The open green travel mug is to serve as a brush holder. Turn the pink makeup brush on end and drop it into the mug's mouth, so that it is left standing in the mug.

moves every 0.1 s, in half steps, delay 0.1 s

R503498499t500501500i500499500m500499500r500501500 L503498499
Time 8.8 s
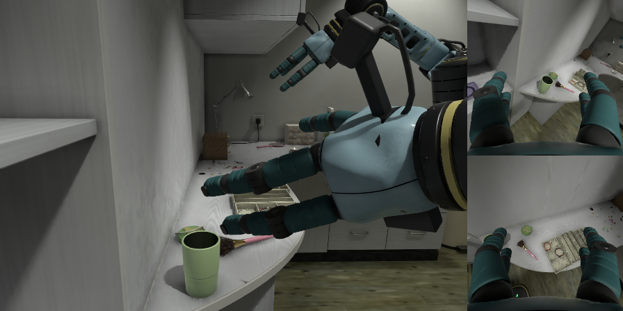C513 R530493435431566530533491594112t519434631i519566631m481566631r481434631e635484444 L509518316444528578571468562112t519566631i519434631m481434631r481566631e585559246

R496510500501496498500t500512500i500488500m500488500r500512500
R484528501500492496500
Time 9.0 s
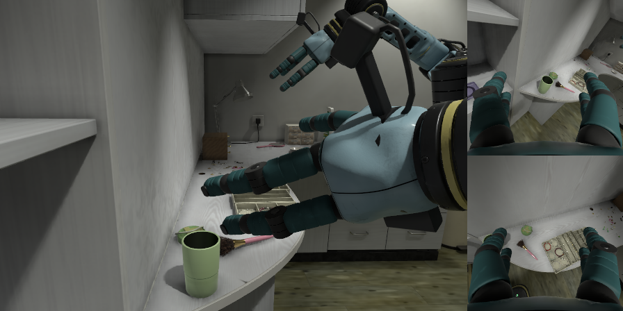C513 R530493435431566530533491594112t519435631i519565631m481565631r481435631e635484444 L509518316444528578571468562112t519566631i519434631m481434631r481566631e585559246

R462548507502486492500t500511499i500489499m500489499r500511499
R442564515502480490500t500511499i500490499m500490499r500510499 L501500498
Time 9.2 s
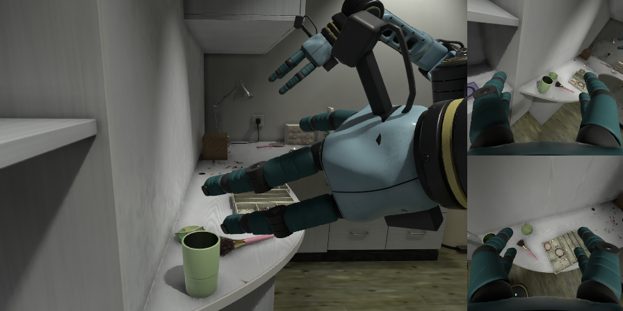C513 R529496436431567529530490595094t519445631i519556632m481556632r481444632e635484445 L510518316444528578571468562112t519566631i519434631m481434631r481566631e585559247

R430580519501476487500t500512500i500489500m500489500r500511500
R432596515501474487500t500513500i500488500m500488500r500512500
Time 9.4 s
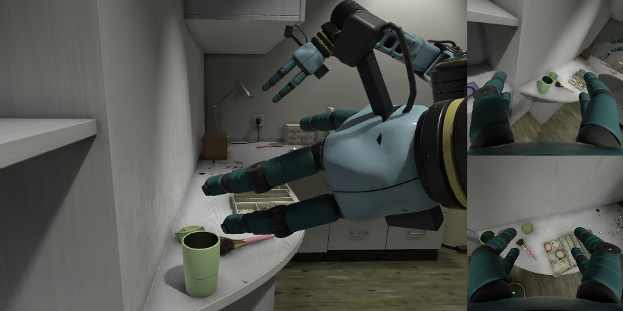C513 R523502437432569525524489596082t519452631i519550631m481550631r481450631e632484446 L510518316444528578571468562112t519566631i519434631m481434631r481566631e585559247

R441606508503474488500t500511500i500488500m500488500r500512500
R452612500503474488500t500505500i500490500m500490500r500510500
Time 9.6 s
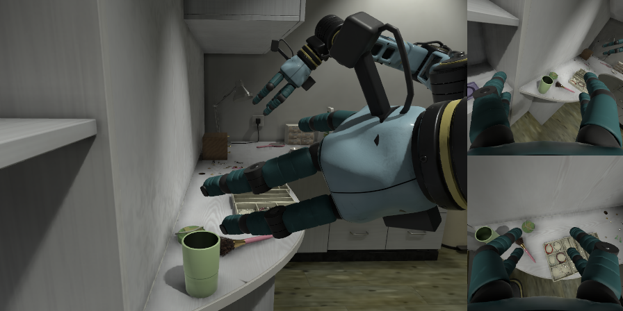C513 R517510438433572520516488598067t519460631i519543631m481543631r481457631e627484448 L509518316444528578571468563112t519566631i519434631m481434631r481566631e585559246

R465616491502474490500t500504500i500495500m500495500r500505500
R473618481502474490500t500503500i500496500m500496500r500504500
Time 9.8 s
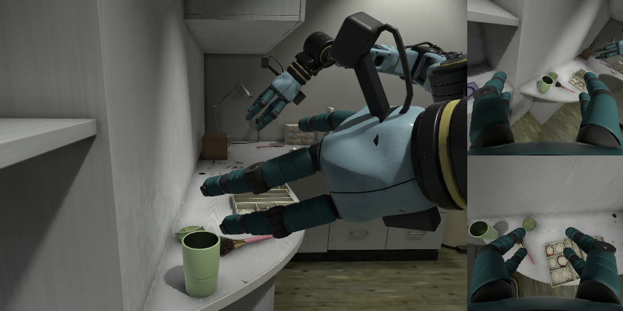C513 R513520439434574515508487599058t519463631i519537631m481537631r481463631e624484449 L509518316444528578571468562112t519566631i519434631m481434631r481566631e585559246

R484620473502474490500t500510499i500487498m500487498r500513498
R493618466501474489500t500504499i500493499m500493499r500507499
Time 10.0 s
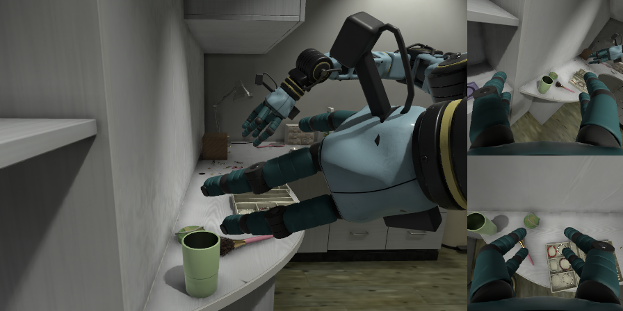C513 R510530437436576511500486599054t519465631i519536631m481536631r481464631e621484450 L509518316444528578571468562112t519566631i519434631m481434631r481566631e585559246

R504616458500472491500t500498500i500502500m500502500r500498500e472516509
R513614453500470491500i500506501m500506501r500494501
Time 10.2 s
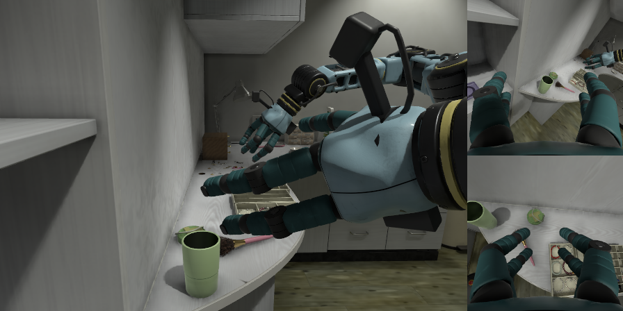C513 R510540434438578506492486599043t519470630i519529630m481529630r481471630e618485451 L509518316444528578571468563112t519566631i519434631m481434631r481566631e585559246

R517612448500466491500
R518612447501464489500
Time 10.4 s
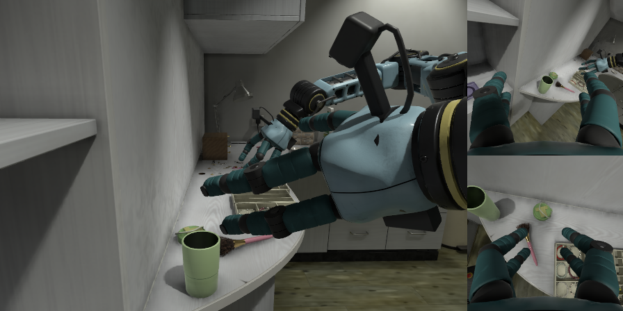C513 R510550430439579501483486598051t519466631i519534631m481534631r481466631e615486452 L509518316444528578571468562112t519566631i519434631m481434631r481566631e585559246

R509614451501462489500
R497616463500462491500
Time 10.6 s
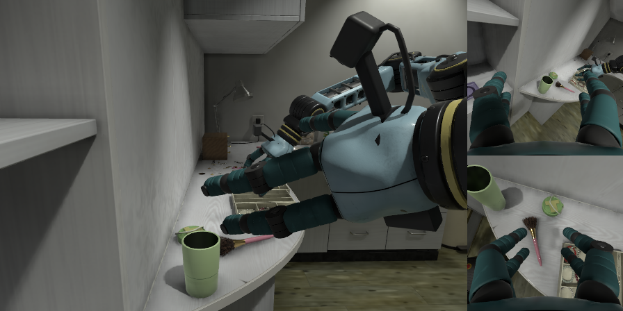C513 R512560426442581494472487595053t519465631i519535631m481535631r481465631e612488452 L509518316444528578571468562112t519566631i519434631m481434631r481566631e585559246

R487604474499464493500
R485584484498472495500
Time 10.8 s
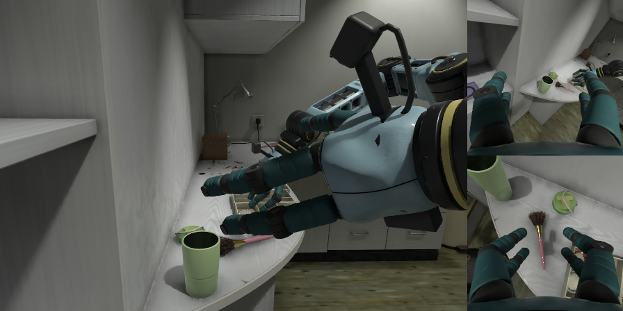C513 R511570423445583488461488591053t519465631i519535631m481535631r481465631e608491453 L509518316444528578571468563112t519566631i519434631m481434631r481566631e585559246

R491552491499482497500
R496526494
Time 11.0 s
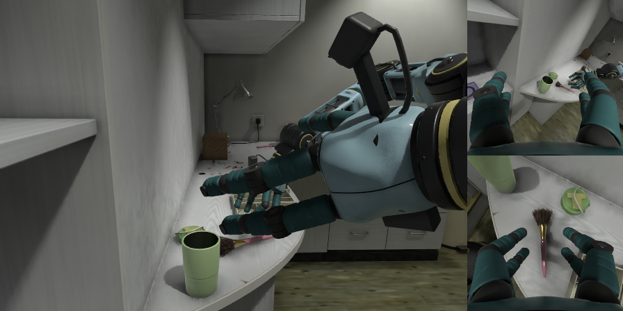C513 R510577421448583483454489588053t519465631i519535631m481535631r481465631e603494454 L509518316444528578571468563112t519566631i519434631m481434631r481566631e585559246

R501506498500496500500
R501500498
